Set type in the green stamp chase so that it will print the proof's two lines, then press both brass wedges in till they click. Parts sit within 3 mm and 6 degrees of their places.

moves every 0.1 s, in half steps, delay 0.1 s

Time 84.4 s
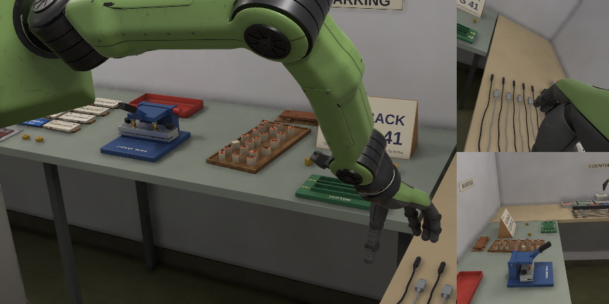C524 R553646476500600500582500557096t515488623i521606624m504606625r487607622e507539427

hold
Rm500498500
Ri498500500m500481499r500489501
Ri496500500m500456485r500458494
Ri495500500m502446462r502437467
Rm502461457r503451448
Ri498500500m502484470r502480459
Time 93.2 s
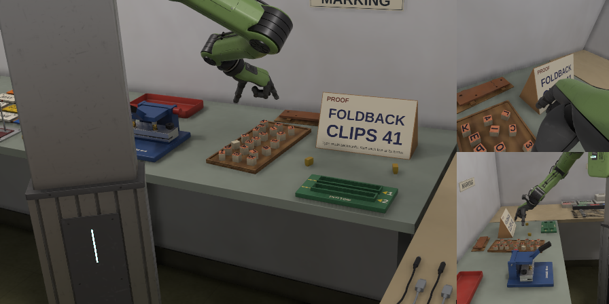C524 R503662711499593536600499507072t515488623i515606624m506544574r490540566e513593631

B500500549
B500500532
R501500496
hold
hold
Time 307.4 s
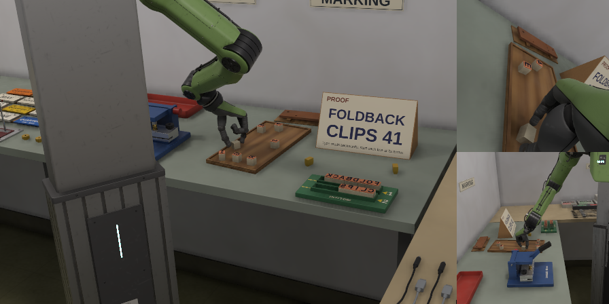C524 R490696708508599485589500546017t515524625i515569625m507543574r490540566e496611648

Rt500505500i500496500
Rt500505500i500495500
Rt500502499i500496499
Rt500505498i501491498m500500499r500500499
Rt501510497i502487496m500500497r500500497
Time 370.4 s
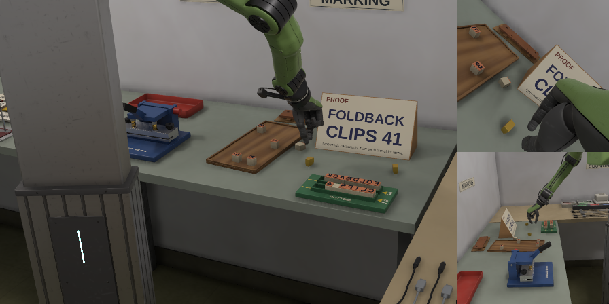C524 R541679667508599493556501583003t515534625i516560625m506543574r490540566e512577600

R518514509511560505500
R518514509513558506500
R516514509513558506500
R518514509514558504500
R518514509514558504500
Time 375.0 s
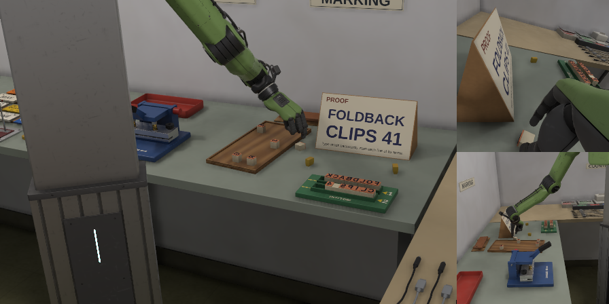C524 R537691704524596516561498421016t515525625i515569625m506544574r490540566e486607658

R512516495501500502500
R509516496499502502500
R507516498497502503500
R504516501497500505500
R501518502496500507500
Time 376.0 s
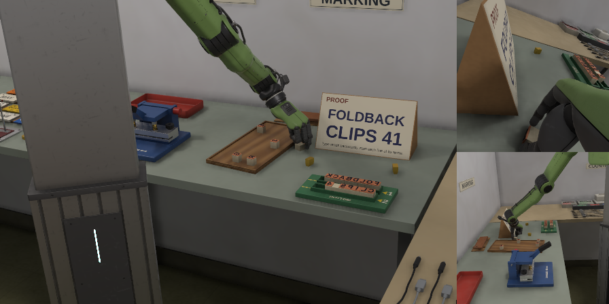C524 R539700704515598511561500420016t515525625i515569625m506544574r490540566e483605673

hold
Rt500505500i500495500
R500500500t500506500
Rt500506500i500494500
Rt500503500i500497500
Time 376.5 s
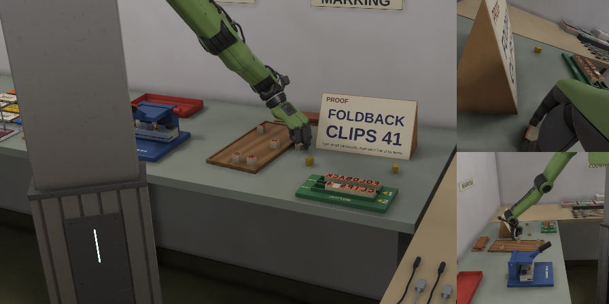C524 R539700703515598511561500421010t515529625i515565626m506543574r490540566e483605673

Rt501504499i501495499
Rt501508497i502491497m500500497r500500497
Rt501511496i502488496
Rm500500497r500500497
Rt501512497m500500497r500500497
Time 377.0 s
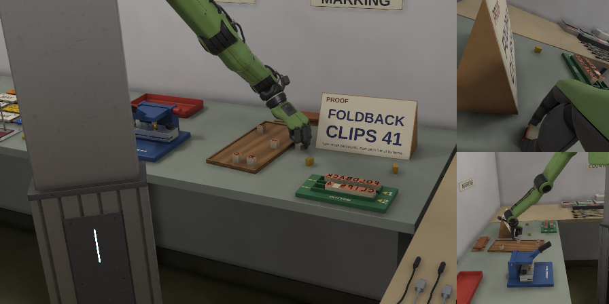C524 R539700704515598511561500421008t515530624i516562625m506544571r490540563e483605673

Rm500500497
Rm500500497r500500497
R500498500
R500490500499500496500m500500497r500501497
R500480500500500494500
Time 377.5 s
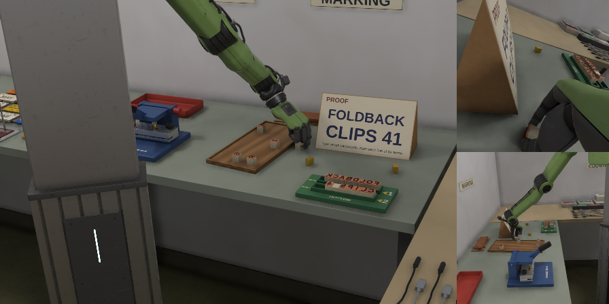C524 R539699704516598511561499421008t515531624i516563625m506544567r490541559e483605672

R498466499501498488500m500500497r500501498
R495454497504494486500
R489460489503478490500
R484472481499460498500m500501498r500501499
R492480475496452501500
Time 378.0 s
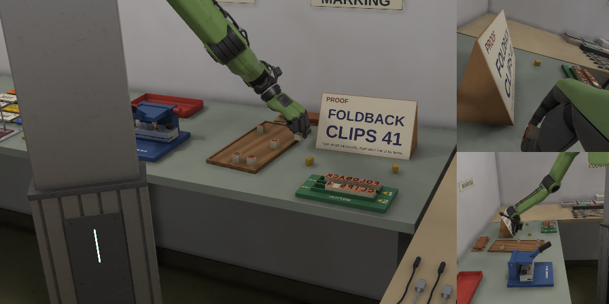C524 R537690702521597515572495431008t515531624i516563625m507544563r490542556e489607652

R505484472494452500500
R513488476494460500500
R512490485496470499500
R508494494500482500500
hold
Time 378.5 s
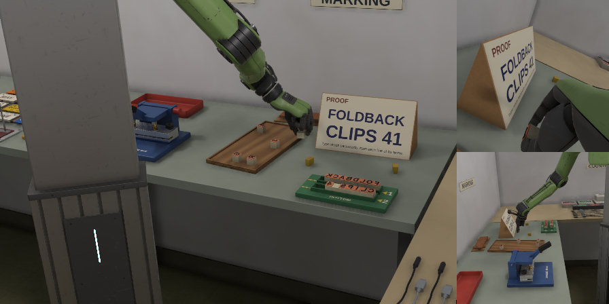C524 R539687697516597517590493457008t515531624i516563625m507545562r490542556e496602639

hold
hold
B500500501
B500500510
B500500527
R498500501 B500500547
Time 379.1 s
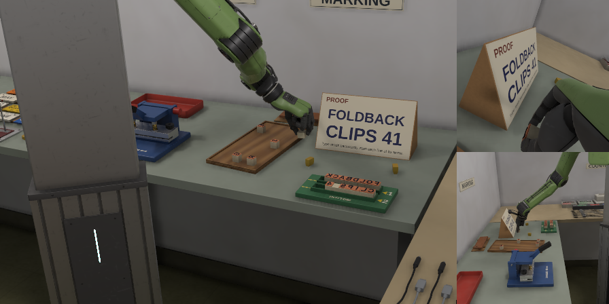C524 R539687698516597517590493458008t515531624i516563625m507545562r490542556e496602639

B500500559
R497498503 B500500564
B500500559
B500500549
R501500498 B500500531
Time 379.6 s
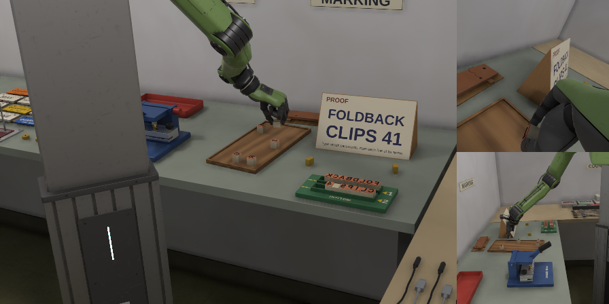C524 R519687726512597520597493478008t515531624i516563625m507545562r490542556e489602660

hold
R503502497
hold
R501500498
hold
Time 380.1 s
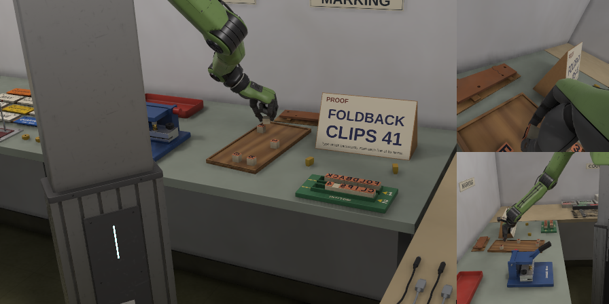C524 R515687729511597521598493481008t515531624i516563625m507545562r490542556e488602662

hold
R511504489500490500500
R526508474498480499500
R544512452496474499500
R553512440496472501500
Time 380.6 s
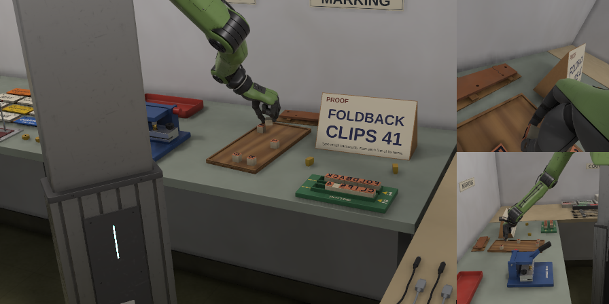C524 R518688726509597520599493490008t515531624i516563625m507545562r490542556e492599657

R549512441496474501500
R535508454497480503500
R518506472498488501500
R507502489
hold
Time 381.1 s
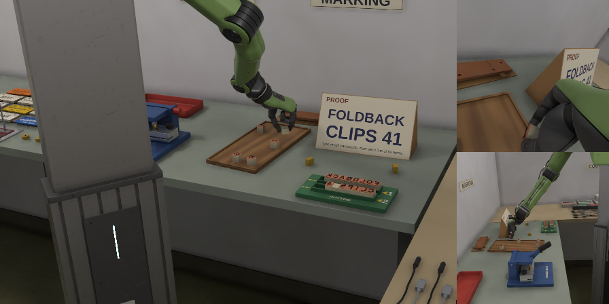C524 R528690714504598519600494508008t515531624i516563625m507545562r490542556e498593651

hold
R500504500499496502500
R502510501501490504500
R502518501501494504500
R500522500499502504500
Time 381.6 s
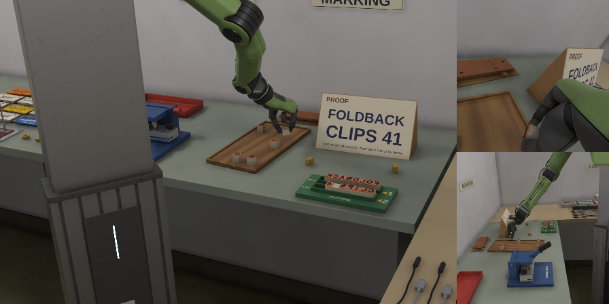C524 R528692715502598519599496512008t515531624i516563625m507545562r490542556e497593651

R499522502
R499520502499504502500
R500518500499504502500
R500514500499504502500
hold
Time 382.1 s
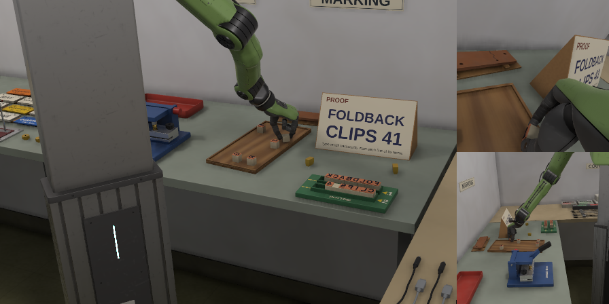C524 R528697715500598518600498509008t515531624i516563625m507545562r490542556e493598653

R498502499500502500500
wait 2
Rt501508498i501492498r500501500
Rt500503499i500497499r500501500
Rt500499500i500501500r500499500
Rt500498500i500502500r500499500
Rt500497500i500503500
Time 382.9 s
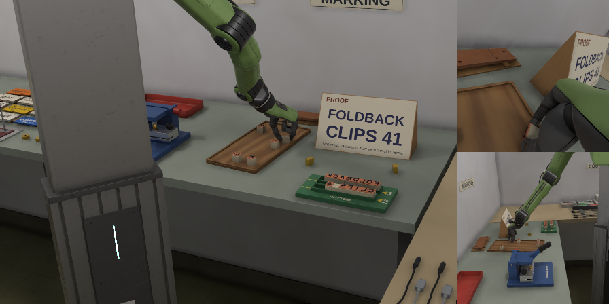C524 R528698715500598518600498508011t515529624i515565625m507545562r490542556e493598653

Rt500497500i500503500
Rm500500502r500500502
Rm500499506r500499505
R500496500t500498500i500501500m500499508r500498506
R502482499502500499500m500499507r500498506
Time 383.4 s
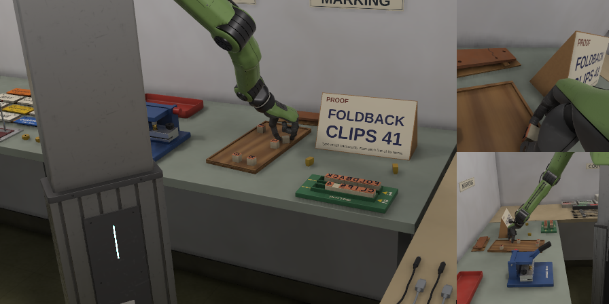C524 R528698715500598518600498508015t515526624i515568625m507544568r490541560e493598653

R502466499503498497500m500500505r500499505
R498464501492498490500
R495470505478498482500m500500502
R491484510463500478500
R492490514452500479500m500500501r500500501
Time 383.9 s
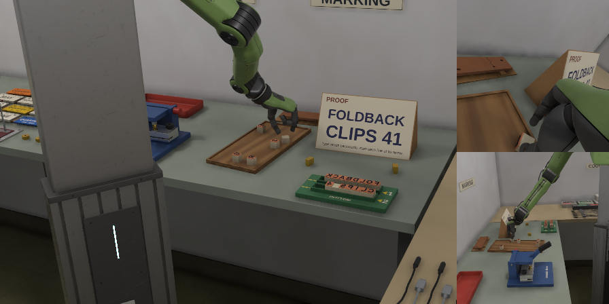C524 R528690715512599506599488510016t515525624i515569625m507543573r490540565e495596655

R489488518445502483500
R491478518443504489500
R488468520441506495500
R489454518442506501500
R489446518444506508500
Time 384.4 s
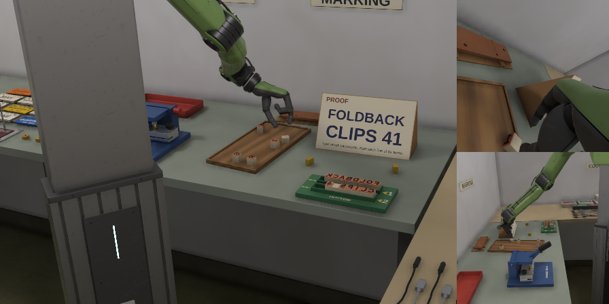C524 R525684718518588457598486513016t515525624i515569625m507543574r490540566e484603673

R490442516447506511500
R489448511457506513500
R492458506470504513500
R496476501484502506500
hold
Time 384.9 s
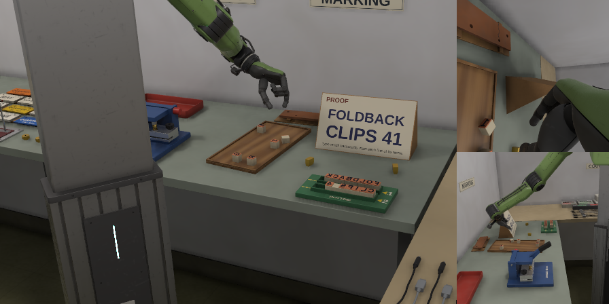C524 R523672720509571430599499512016t515525624i515569625m507543574r490540566e479600686

hold
R500500500500500500500
hold
hold
B500500499
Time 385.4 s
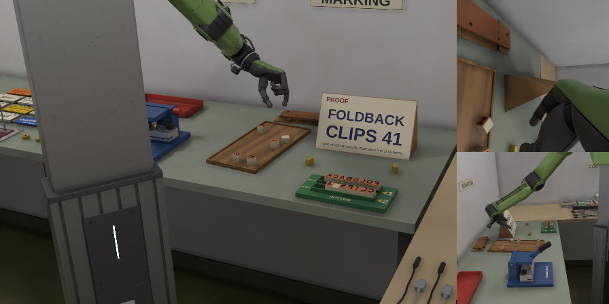C524 R523671719508570429599500511016t515525624i515569625m507543574r490540566e479600687

B500500494
B500500487
B500500486
hold
hold
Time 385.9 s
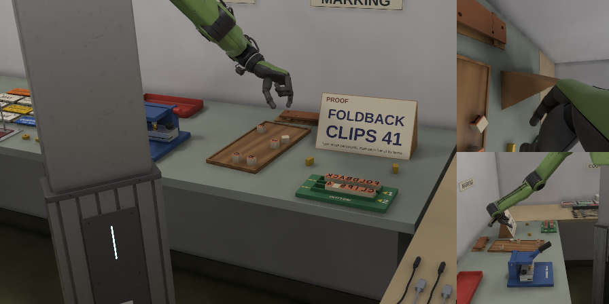C524 R526672715506570429600500508016t515525624i515569625m507543574r490540566e481600685

hold
B500500500
R500508500e500508500
R501524498e500524500
R500542500e499538502
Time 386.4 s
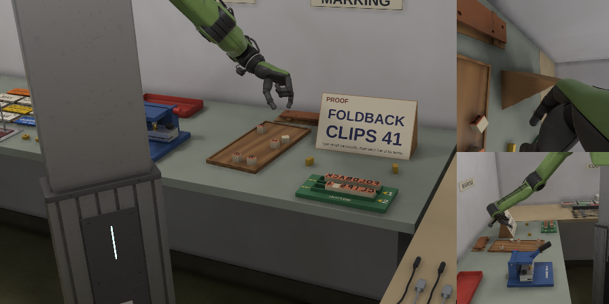C524 R526674715506571429600500508016t515525624i515569625m507543574r490540566e481602685

R499552502e498546501
R499556502e497548503
R499554502e498548501
R499546502e500546500
R500532500e505542497
